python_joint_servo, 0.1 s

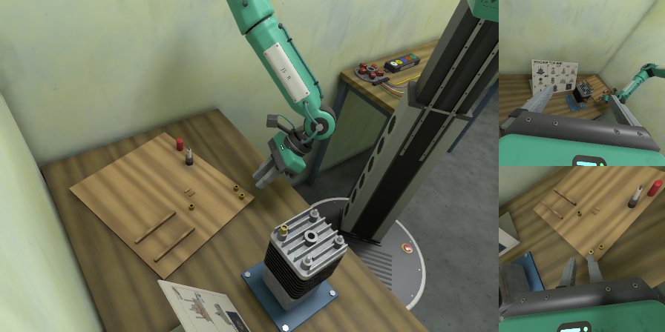R joints 19 61 -87 109 -3 -76 -33, 313 -433 101, 35 -48 -80, -87 -49 -8, 22. L joints 26 33 -21 112 -88 66 -24, 556 101 521, 18 -92 -34, -91 -29 29, 110. Torso joints 933. Camera 889 -359 754, -68 -12 -72, -29 95 11
right.servo_j([0.326, 1.069, -1.527, 1.899, -0.057, -1.334, -0.576])
right.gripper.move(0.022)
left.servo_j([0.458, 0.584, -0.362, 1.962, -1.535, 1.153, -0.417])
left.gripper.move(0.110)
torso.move(0.933)

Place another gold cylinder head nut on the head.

right.servo_j([0.327, 1.031, -1.605, 1.810, -0.127, -1.323, -0.615])
left.servo_j([0.460, 0.584, -0.362, 1.961, -1.535, 1.153, -0.416])
torso.move(0.932)
